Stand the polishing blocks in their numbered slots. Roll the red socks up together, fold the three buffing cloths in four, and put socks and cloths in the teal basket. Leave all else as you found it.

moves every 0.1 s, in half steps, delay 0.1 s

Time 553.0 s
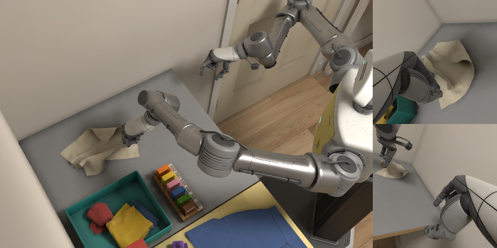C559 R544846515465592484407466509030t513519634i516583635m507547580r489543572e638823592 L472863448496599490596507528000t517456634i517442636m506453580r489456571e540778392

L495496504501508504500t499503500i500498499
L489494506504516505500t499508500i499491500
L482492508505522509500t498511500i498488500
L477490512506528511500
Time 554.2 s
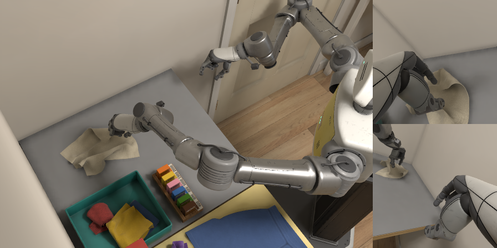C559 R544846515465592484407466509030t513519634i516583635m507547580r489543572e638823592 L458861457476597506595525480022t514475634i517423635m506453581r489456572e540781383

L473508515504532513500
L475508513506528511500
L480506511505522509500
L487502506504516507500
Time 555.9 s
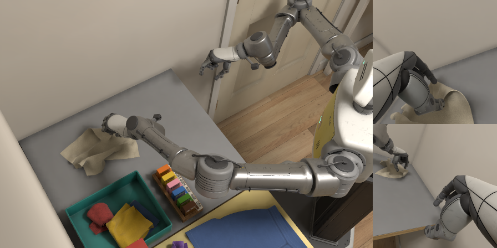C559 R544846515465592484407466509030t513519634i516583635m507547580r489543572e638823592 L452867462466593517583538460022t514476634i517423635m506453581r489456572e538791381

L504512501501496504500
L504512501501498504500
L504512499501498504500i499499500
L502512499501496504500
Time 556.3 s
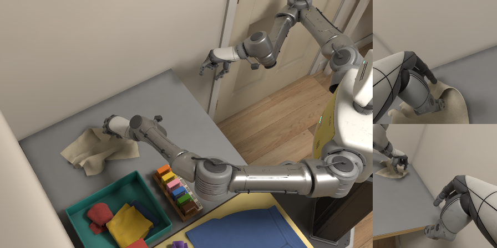C559 R544846515465592484407466509030t513519634i516583635m507547580r489543572e638823592 L452870462464592517583540462023t514477634i517423635m506453581r489456572e538795380

L502510499501496504500t500499500i499501500
L502508499501498504500t500496500i500503500m500500499r500500499
L500502500t501492499i501508499m500500497r500500497
L500500500501500502500t500498500i500502500m501500500r499500500
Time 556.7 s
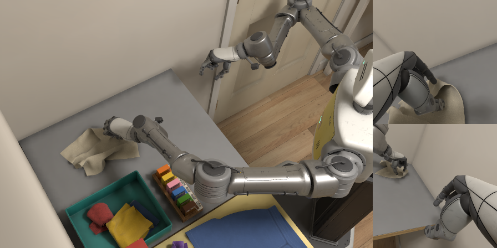C559 R544846515465592484407466509030t513519634i516583635m507547580r489543572e638823592 L452872462461591517583543464021t514475634i516423635m506453580r489456571e538798380

L499500498501500504500t500498500i500502500m500500501r500500501
L500500500t500493499i500506499m500500499r500500499
L497500499501500504500t500499500i499501500m500500501r500500501
L498498501t500499500i500501500m500500501r500500501
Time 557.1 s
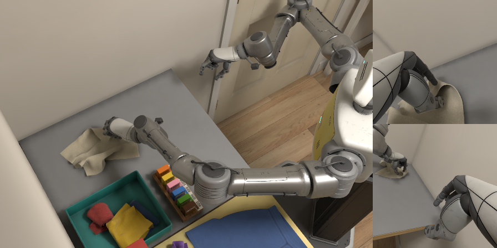C559 R544846515465592484407466509030t513519634i516583635m507547580r489543572e638823592 L451872462459590518582544464013t515470634i517428635m507453579r489456571e538799380

L500500500501500504500t500494499i501506499m500500499r500500499
L500500500501500504500t500499501i500501501m500500501r500500501
L499500498504500505500t500499500i500501500m500500501r500500501
L498500501504500505500t500494498i500506498m500500499r500500499
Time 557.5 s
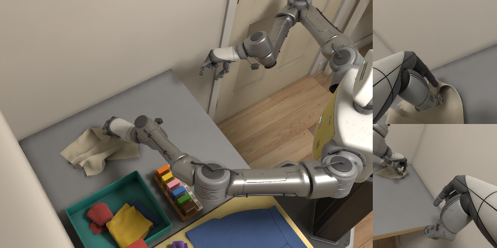C559 R544846515465592484407466509030t513519634i516583635m507547580r489543572e638823592 L450873463457589518581546465007t516465633i517432635m507453579r489457570e538801380

L497500499502500506500t501485495i502515495m500500496r500500497
L500500500t501485496i502514496r500500497
L500500500t500491498m500500497r500500497
L500500500501500502500t500493498m500500497r500500497
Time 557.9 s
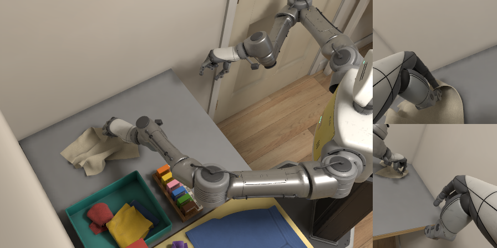C559 R544846515465592484407466509030t513519634i516583635m507547580r489543572e638823592 L450873463455587520580549465000t518457631i518441632m507453576r489457569e538803379

Lt500492498i501507498m500500497r500500497
L500500500501500502500t500492497m500500497r500499497
L500500500501500504500t500492497i501508497m500500497r500499497
L500502500t500491497i501509497m500500497r500499497
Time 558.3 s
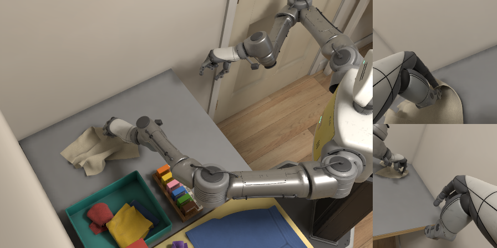C559 R544846515465592484407466509030t513519634i516583635m507547580r489543572e638823592 L449873463454586520579550466000t518456632i518441633m507453573r489456565e538804379

L499502498503500503500t500491497m500500497r500499497
Lt500491497m500499497
Lt500490497i501509497r500499498
Lt500490497r500499499
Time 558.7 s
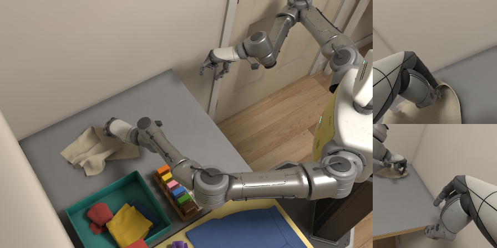C559 R544846515465592484407466509030t513519634i516583635m507547580r489543572e638823592 L449874463452585521578552466000t518456632i518442633m507452569r489455561e538806379

Lt501489496i502510496m500499499
Lt501489496i502511496
Lt501489496
Lt501489496
Lt501488496
Lt501488496
Lt501488496
Lt501488496
Lt501488496i502512496
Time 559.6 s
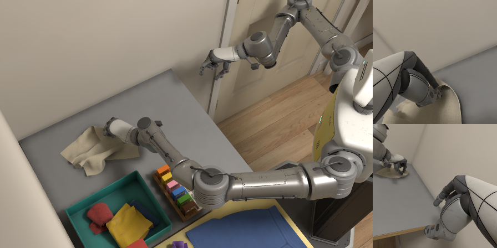C559 R544846515465592484407466509030t513519634i516583635m507547580r489543572e638823592 L449874463452585521578552466000t518456633i518442634m507451567r489454560e538806379

Lt501488495
Lt501487495
Lt501487495i502513495
Lt501486495
Lt501486495
Lt501486495
Lt501486495
Lt501486495
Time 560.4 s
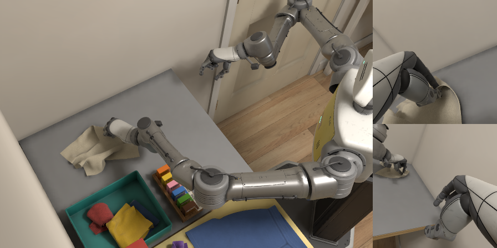C559 R544846515465592484407466509030t513519634i516583635m507547580r489543572e638823592 L449874463452585521578552466000t518456633i518442634m507451567r489454560e538806379

Lt501486495
Lt501486495
Lt501486495i502514494
Lt501486495
Lt501486495
L502496499t501486495
R501496496498502501500 L505488503497496499500t501486495
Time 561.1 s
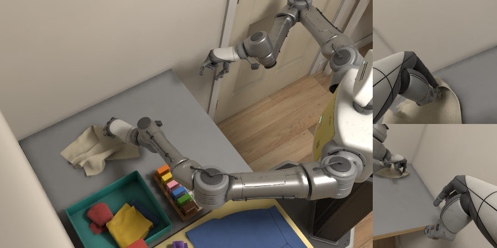C559 R544846515465592484407466509030t513519634i516583635m507547580r489543572e638823592 L449874463452585521578552466000t518455633i518442635m507451567r489454560e538806379

R499494492494504502500 L508474506494494496500t501486494
R497492486488506502500 L512458511489490493500t501486494
R497490484484506503500 L515446514487486492500t501486494
R496488482482508504500 L516440518487484492500t501486495
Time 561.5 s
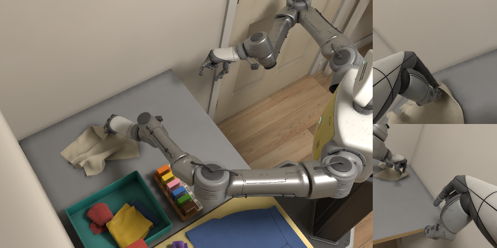C559 R543845514463591481407465513030t513519634i516583635m507547580r489543572e637825591 L450869464453587516581549468000t518455633i518442635m507451567r489454560e537801381

R496488482482510504500 L516438518484484491500t501486495
R495490479482510504500 L516438518484484491500t501486495
R494490477484508503500t500501500 L516440516484484491500t501486495
R494488477483508506500t500500501 L517440513486484490500t501486495
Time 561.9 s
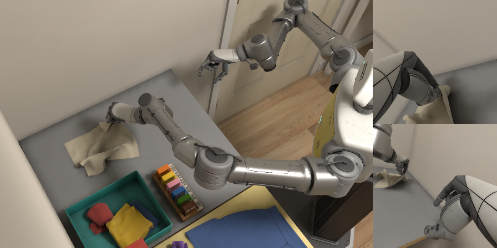C559 R542843510460587472409465523030t513519634i516583635m507547580r489543572e635830589 L453858468458591502587541472000t518455633i518442635m507451567r489454560e538790389

R494488477483508506500t500505500i500496500m500500499r500500499 L520440510486484490500t501486495
R497490478482510504500t500501500i500500501m500500499 L524440509485484492500t501486494
R497492480482510504500t500501500i500498501m500501500 L527442504485484492500t501487494
R496492482480510504500t500506499i500494499m500500499 L528444501485484492500t501487494
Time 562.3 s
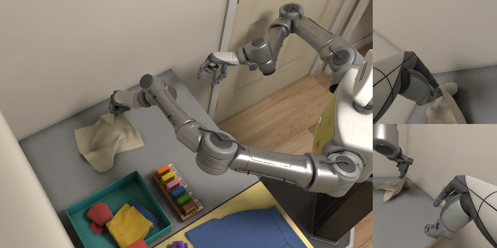C559 R540841506456583465411466531027t514521634i516581635m507547580r489543571e632836586 L456847469463592490592534478000t518455633i518441635m507451567r489454560e540781396

R496492482480510504500t500501500i500498500m500500501 L528444497485484494500t501486495
R496492482482510504500t500499500e488528483 L531444498485484494500t501486495
R497494480482508504500m500500501e487528481 L533446497485486494500t501486495
R497494478480508504500e489532479 L530446496485484492500t501486495
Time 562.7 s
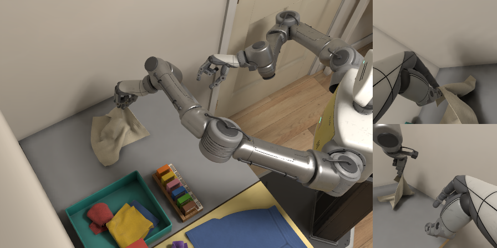C559 R539839502450575457415469543025t514523634i516580636m507547580r489543571e630843583 L463835469470592475595527486000t518455633i518442634m507451567r489454560e542774402

R496494480480510504500 L530446494483484493500t501486495
R496492480482510504500 L530444496484484495500t501486495
R495492479482510504500 L530446496485484494500t501487495
R497492478482510504500 L530446496485484494500t501487495
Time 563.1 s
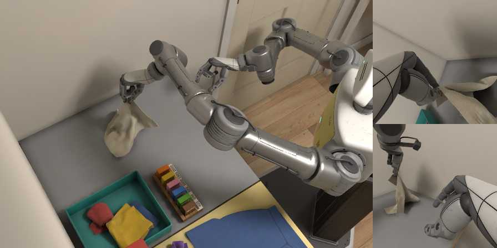C559 R538838498445567450419473552026t514521634i516580636m507547580r489543571e627849578 L469824468478590462597522494000t518455633i518441634m507451567r489454560e546768409

R496494480480510504500 L530446496485484492500t501487495
R496494480480510504500 L530446496485484492500t501487495
R496494480480510504500t500501500i500499500 L532448494485484494500t501487495
R497494478483510506500 L533450491485484494500t501487495
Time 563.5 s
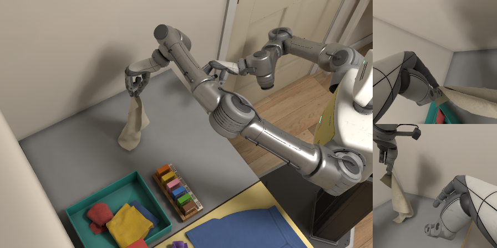C559 R536837494440559446424479561026t514521634i516580636m507547580r489543571e624857572 L475813468487586451599517503000t518455633i518441634m507451567r489454560e550763416

R497494478483510506500 L536452488485484494500t501487495
R496494476482508504500e487528467 L539456485485484494500t501487495
R495492474482508504500e485524467 L542460482487484494500t501487495
R494492475484508503500 L545464478490486495500t501487495
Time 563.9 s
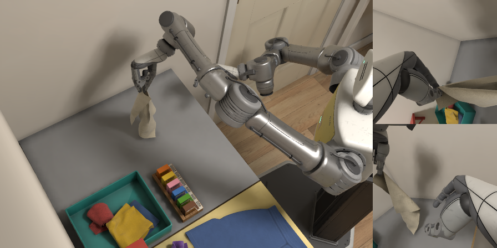C559 R535835490434549443429485569025t514522634i517580636m507547580r489543571e622864564 L483803465496581442598514513000t518455633i518441634m507451567r489454560e554759422

R494494475484508503500 L547468476490486495500t501487495
R495496474484508503500 L546468474490484495500t501487495e518478509
R496496476484508503500 L547470476490484495500t501487495e524472515
R497494478484508503500 L549468475490484495500t501487495e528466514
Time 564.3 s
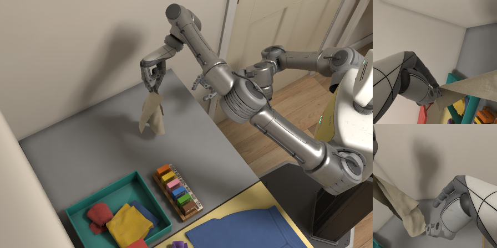C559 R533834485430541441433492574025t514522634i517580636m507547580r489543571e618869557 L492796461505577436597512522000t518455633i518441634m507451567r489454560e557754422

R497494478482510504500 L549468475490484495500t501487495e528468514
R496496480487508504500 L539474478492488494500t501487495e523474513
R497496484491506503500 L528482482494490496500t501487495e516486511
L515490489t501487495
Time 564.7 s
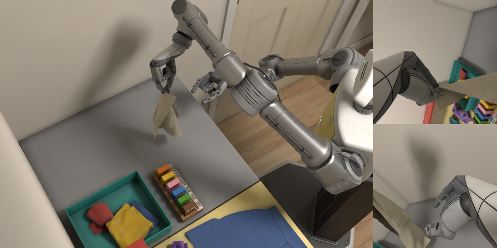C559 R532833481426533442438499578025t514522634i517579636m507547580r489543571e616874549 L501790456514572432595511530000t518455633i518441634m507451567r489454560e563746424

R501498496 L507494496t501487495
Lt501487495
Lt501487495
Lt501487495
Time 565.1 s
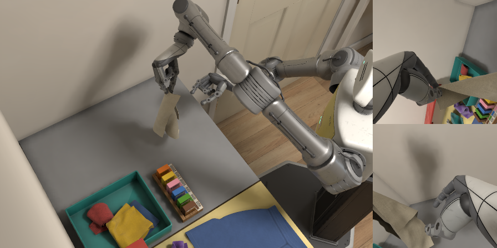C559 R532833480425531442439500579025t514522634i517579636m507547580r489543571e616875547 L503789455516571432594510533000t518455633i518441634m507451567r489454560e564745424

Lt501487495
Lt501487495
Lt501487495
Lt501487495
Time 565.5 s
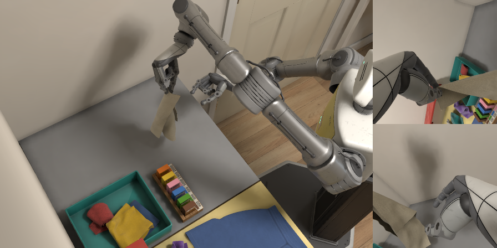C559 R532833480425531442439500579025t514522634i517579636m507547580r489543571e616875547 L503789455516571432594510533000t518455633i518441634m507451567r489454560e564745424

Lt501487495
Lt501487495
Lt501487495
Lt501487495
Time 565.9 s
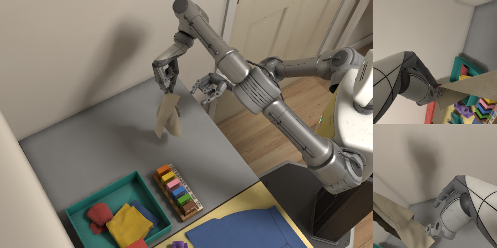C559 R532833480425531442439500579025t514522634i517579636m507547580r489543571e616875547 L503789455516571432594510533000t518455633i518441634m507451567r489454560e564745424

Lt501487495
Lt501487495
Lt501487495
Lt501487495
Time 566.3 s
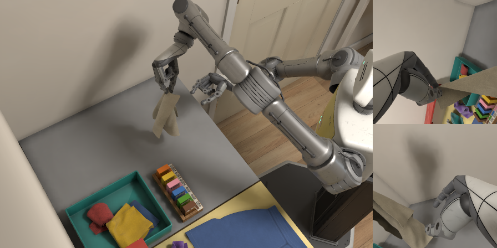C559 R532833480425531442439500579025t514522634i517579636m507547580r489543571e616875547 L503789455516571432594510533000t518455633i518441634m507451567r489454560e564745424

Lt501487495
Lt501487495
Lt501487495
Lt501487495
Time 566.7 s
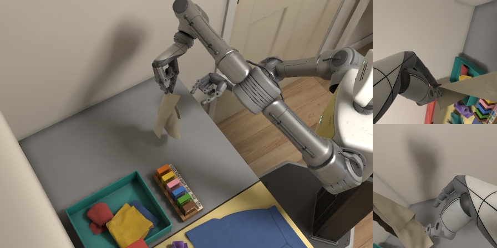C559 R532833480425531442439500579025t514522634i517579636m507547580r489543571e616875547 L503789455516571432594510533000t518455633i518441634m507451567r489454560e564745424

Lt501487495
Lt501487495
Lt501487495
Lt501487495
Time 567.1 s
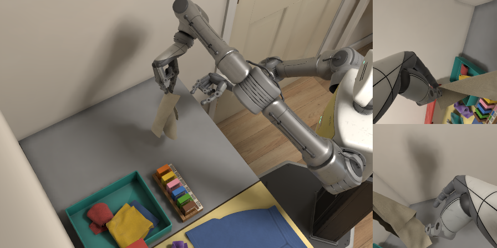C559 R532833480425531442439500579025t514522634i517579636m507547580r489543571e616875547 L503789455516571432594510533000t518455633i518441634m507451567r489454560e564745424

Lt501487495
Lt501487495
Lt501487495
Lt501487495
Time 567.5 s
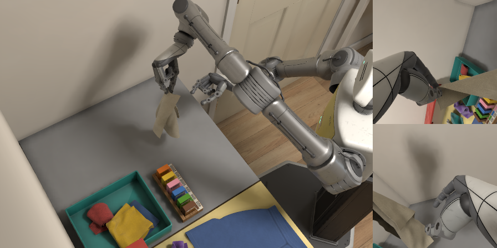C559 R532833480425531442439500579025t514522634i517579636m507547580r489543571e616875547 L503789455516571432594510533000t518455633i518441634m507451567r489454560e564745424

Lt501487495
Lt501487495
Lt501487495
Lt501487495
